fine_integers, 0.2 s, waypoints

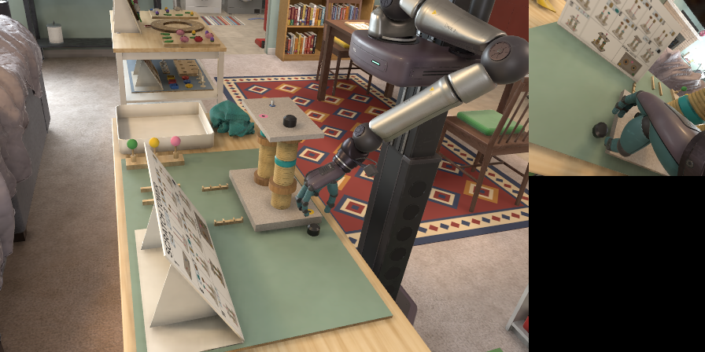R 308 183 90, 0 0 -100, 100 -10 0, 46, tips 15 16 124, 23 77 126, 7 77 125, -10 40 66, -22 39 59. Base. Camera 795 1062 773, -30 -81 -51, -95 31 8
30825,18315,9009,23244,21115,7,4623,1487,1595,12446,2337,7687,12582,670,7749,12534,-968,4010,6635,-2172,3930,5939,0,0,0

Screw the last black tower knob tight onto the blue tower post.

30827,18345,8238,22119,22282,-19,4589,1499,1604,12448,2413,7653,12575,668,7719,12530,-972,4012,6650,-2158,3930,5943,-55,5,1
